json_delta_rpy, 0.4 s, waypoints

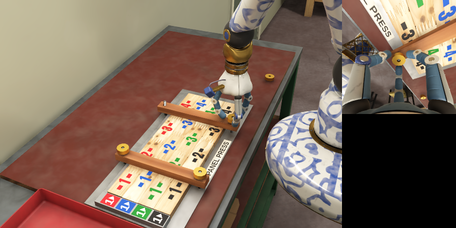R 344 -12 76, 0 0 -100, 52 -85 0, 39, tips 0 -28 146, 23 14 147, -24 13 147. Base. Camera 89 854 722, 38 -72 -58, -90 -44 -3

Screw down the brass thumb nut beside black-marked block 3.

{"arm": {"position": {"x": 0.1, "y": -0.2, "z": -0.7}, "rotation": {"roll": -0.1, "pitch": 0.0, "yaw": 51.3}, "thumb": {"thumb_x": 0.0, "thumb_y": 0.4, "thumb_z": 0.7}, "index": {"index_x": 0.1, "index_y": 0.0, "index_z": -0.1}, "middle": {"middle_x": -0.1, "middle_y": 0.0, "middle_z": 0.0}}, "base": {"forward": 0.0, "left": -0.1, "turn_left": 0.0}}
